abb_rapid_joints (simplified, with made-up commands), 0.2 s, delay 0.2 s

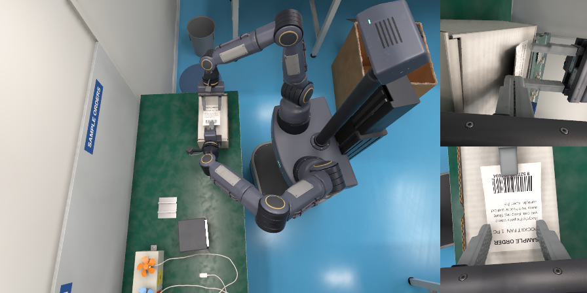R joints -34 19 -51 102 24 62 -107, 443 -216 917, 11 43 -90, 98 -18 4, 56. L joints 7 54 38 91 28 42 -12, 459 -133 913, -17 -91 -38, -6 -37 93, 0. Torso joints 399. Base. Camera 466 361 1960, -2 -35 -94, -98 19 -5
T_ROB_R: MoveAbsJ [-33.8,18.6,-50.5,102.3,24.0,62.4,-106.7], v10, fine, tool0;
T_ROB_R: g_MoveTo 56.1;
T_ROB_L: MoveAbsJ [7.1,53.6,38.0,90.8,28.1,42.2,-12.3], v10, fine, tool0;
T_ROB_L: g_MoveTo 0.0;
Set_torso [399.0];
Set_base [0.0,0.0,0.0];

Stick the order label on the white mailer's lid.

T_ROB_R: MoveAbsJ [-32.7,19.8,-49.9,103.4,25.1,60.7,-107.6], v30, fine, tool0;
T_ROB_L: MoveAbsJ [7.0,53.5,37.9,90.7,28.0,42.2,-12.2], v10, fine, tool0;
T_ROB_L: g_MoveTo 0.1;
